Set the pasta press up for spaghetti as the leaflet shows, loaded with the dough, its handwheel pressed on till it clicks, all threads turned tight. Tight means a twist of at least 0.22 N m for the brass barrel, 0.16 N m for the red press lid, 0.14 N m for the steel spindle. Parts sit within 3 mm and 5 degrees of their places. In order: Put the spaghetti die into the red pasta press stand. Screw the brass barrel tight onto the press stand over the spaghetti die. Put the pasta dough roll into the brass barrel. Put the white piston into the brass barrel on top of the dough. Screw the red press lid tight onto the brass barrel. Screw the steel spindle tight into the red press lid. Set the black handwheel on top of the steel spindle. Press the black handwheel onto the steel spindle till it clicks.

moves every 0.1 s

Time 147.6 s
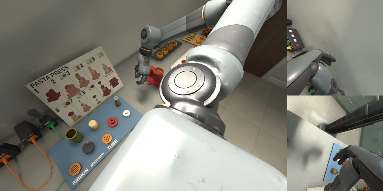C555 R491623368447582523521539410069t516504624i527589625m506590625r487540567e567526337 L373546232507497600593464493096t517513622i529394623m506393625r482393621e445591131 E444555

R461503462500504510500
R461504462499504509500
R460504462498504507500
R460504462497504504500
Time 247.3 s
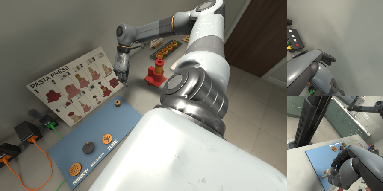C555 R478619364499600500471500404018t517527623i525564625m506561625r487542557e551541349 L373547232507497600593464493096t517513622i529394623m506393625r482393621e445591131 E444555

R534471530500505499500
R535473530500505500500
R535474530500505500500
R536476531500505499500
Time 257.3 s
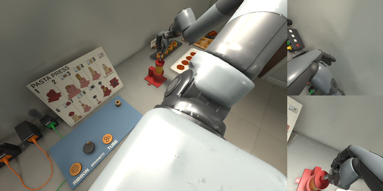C555 R527604403499600499457500590019t517528623i525563625m506564625r487542557e566501318 L373547232507497600593464493096t517513622i529394623m506393625r482393621e446592132 E444555

R501500500501510499500
hold
hold
Rt501511497i499493498m500494498r500501500
R501500501500498500500t500504499i500498499m500498499r500501500
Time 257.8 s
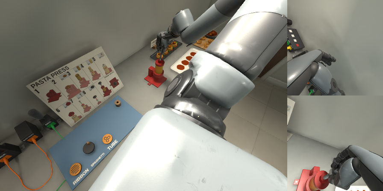C555 R527604403499600500461500592019t517528623i525563625m506564625r486542557e566500317 L373547232507497600593464493096t517513622i529394623m506393625r482393621e446591131 E444555

R501500500500494500500t500499500i500501500m500501500r500499500
R501500500500488500500t500499500i500501500r500499500
R501500500500471500500t500498500i500501500m500502500
R501500500501455500500t500498500i500502500m500502500
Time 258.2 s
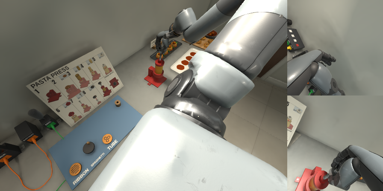C555 R527604403500600500441500581023t517526623i525565625m506566625r487542557e566502319 L373547232507497600593464493096t517513622i529394624m506393625r482393621e446592132 E444555

R501500500501448500500t500494500i501507500m500506500r500500502
R501500500500446500500t500495500i501508500r500499505
R501500500500446499500t500497501i500505500r500499505
R501501500500446500500i500501500r500499506
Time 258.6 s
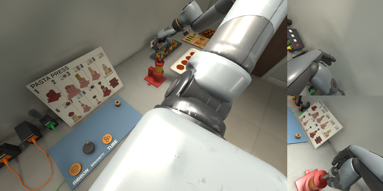C555 R527604403500600500401500514034t517521623i526573625m506572625r487541561e565511329 L373547232507497600593464493096t517513622i529394623m506393625r482393621e446592131 E444555

R501501500500446500500r500499505
R501501500500446500500
R501500500500446499500r500500502
R501500500500446499500
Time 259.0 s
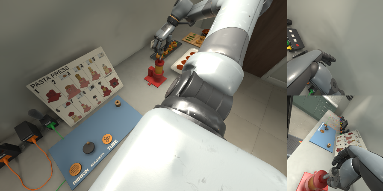C555 R528604403500600500422500437034t517521624i526572625m506572625r487540566e562530342 L373547232507497600593464493096t517513622i529394623m506393625r482393621e446592131 E444555

R501500500500446499500
R500500500500450499500
R499499501500469499500
R499499500499489499500
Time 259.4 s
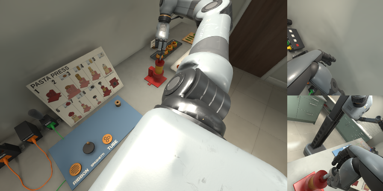C555 R528604403500600500475500403034t517521624i526572625m506572625r487540566e554542348 L373547232507497600593464493096t517513622i529394624m506393625r482393621e446591131 E444555

hold
R501501500500500500500
Rt500505500i500496500m500497500
Rt500507500i499494500m500495500
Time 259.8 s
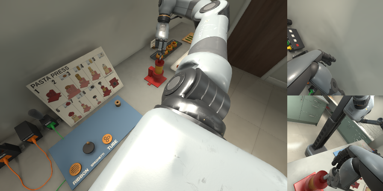C555 R528604403500600500479500402032t517522624i526571625m506572625r487540566e553543349 L373547232507497600593464493096t517513622i529394624m506393625r482393621e445592131 E444555

Ri499494500m500495500
Rt500506500i499494500m500495500
Rt500501500i499494500m500495500
Ri499494500m500497500
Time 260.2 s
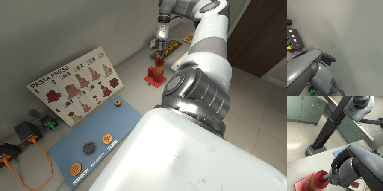C555 R528604404500600500479500402021t517527625i525564625m506566625r487540566e553543349 L373547232507497600593464493096t517513622i529394623m506393625r482393621e446592131 E444555

Rt500506498i500497499m500498499
R500500500t501514496i500496498m500496498r500500498
R500500500500501500500t501515496i500495498m500495498r500500497
R500499500500507500500m500495498r500500497
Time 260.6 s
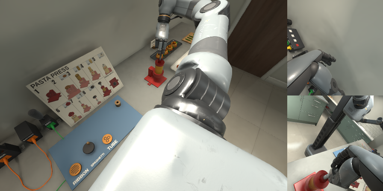C555 R528604403500600500477500403019t517529624i525563625m506565625r487540564e553542348 L373547232507497600593464493096t517513622i529394623m506393625r482393621e446591131 E444555

R500499499500516500500r500500497
R500500499500531500500r500500497
R499500499500544500500r500500497
R499499499500550501500i500494498m500494498r500500497
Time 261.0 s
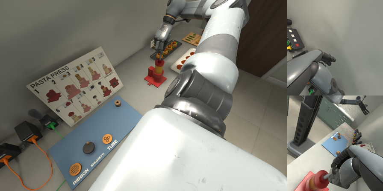C555 R528605403501600500432500427019t517529624i525563625m506565625r487540560e559537345 L373547232507497600593464493096t517513622i529394624m506393625r482393621e446592131 E444555

R499499499500551501500t502515496i499493497m500493497
R499500500500552500500t502516495i499492497r500501498e509452474
R499499500500552500500t502517495m500492497r500501498
R499499500500552501500
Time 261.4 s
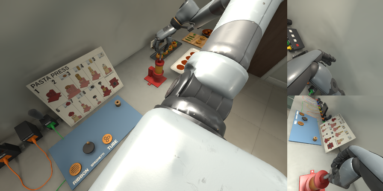C555 R528605403501600499400501497018t517529624i525563624m506565624r487541558e564517334 L373547232507497600593464493096t517513622i529394623m506393625r482393621e446591132 E444555

R499500501500552501500r500501499
R499499502501551500500
R499499502500551500500
R499500502500551500500
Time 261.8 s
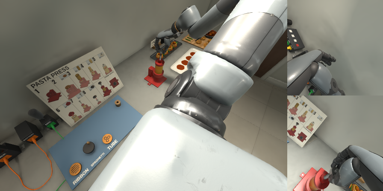C555 R527605403499600499427500569018t517529624i525563624m506565624r487542557e565504323 L373547232507497600593464493096t517513622i529394623m506393625r482393621e446591132 E444555

R500500502500551500500
R500500502500551499500
R500500503500551499500
R501500503500551499500
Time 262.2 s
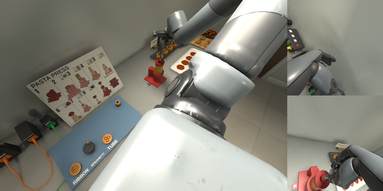C555 R527605404499600499497501600018t517529624i525563624m506565624r487542557e564500318 L373547232507497600593464493096t517513622i529394623m506393625r482393621e446591132 E444555

R501500502500551499500
R501500502500551499500
R502500502500551499500
R502500501499551500500
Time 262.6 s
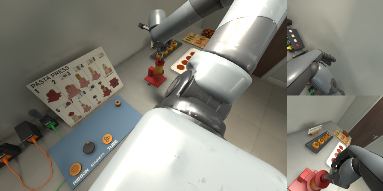C555 R527605404499600500568500573018t517529624i525563624m506565624r487542557e563506326 L373547232507497600593464493096t517513622i529394624m506393625r482393621e446591131 E444555

R502500501499551500500
R502500501499551499500
R502500500499552499500
R502500499499551499500
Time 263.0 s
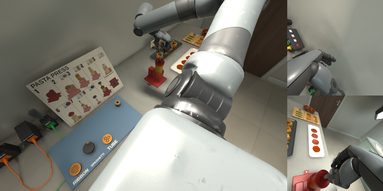C555 R527605404499600501600501503018t517529624i525563624m506565624r487542557e561523339 L373547232507497600593464493096t517513622i529394623m506393625r482393621e446591131 E444555

R502500499499547499500
R501500499499529499500
R501500498500510500500
hold
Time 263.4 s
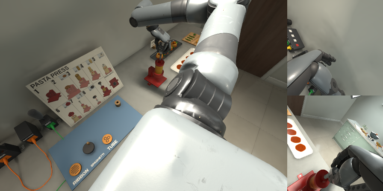C555 R528605404500600500595500467018t517529624i525563624m506565624r487542557e558533345 L373547232507497600593464493096t517513622i529394623m506393625r482393621e446591131 E444555

hold
R500499499500500500500
hold
hold
hold
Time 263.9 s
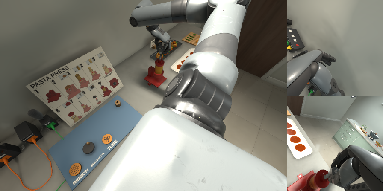C555 R528605404500600500594500467018t517529624i525563624m506565624r487542557e558533345 L373547232507497600593464493096t517513622i529394623m506393625r482393621e446591131 E444555

R500499499500500500500
hold
hold
hold
Rt503516495r500501499
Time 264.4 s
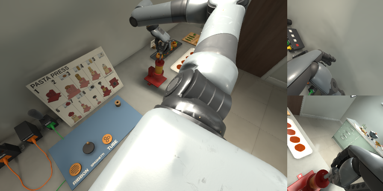C555 R528605404500600500594500466018t517529624i525563624m506565624r487542557e558533345 L373547232507497600593464493096t517513622i529394623m506393625r482393621e446591131 E444555

R501500499500498500500t501508498i500496499m500497499
R501500499500496500500t499500500i500501500m500501500r500499500
R501500499500494500500t499499500r500499501
R501500499501488500500t500499500i500502500m500502500
